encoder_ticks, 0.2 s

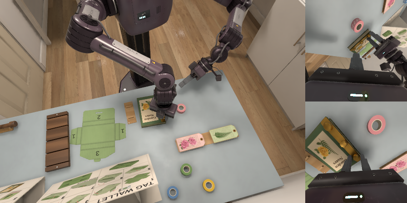R joints 114 22 -133 88 -57 23 -154, 541 -153 41, 0 -1 -100, 78 63 0, 27. L joints 60 45 -64 105 -57 15 -3, 463 -8 105, -3 -81 -59, 56 -51 66, 0. Torso joints 672. Base. Camera 843 -336 849, -43 19 -88, 47 88 -4
3342,2295,538,3049,1394,2306,291,27,2728,2564,1321,3240,1405,2216,2014,0,672,0,0,2048

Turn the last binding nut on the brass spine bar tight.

3342,2293,537,3047,1394,2309,283,27,2728,2564,1321,3240,1405,2216,2013,0,672,0,0,2048
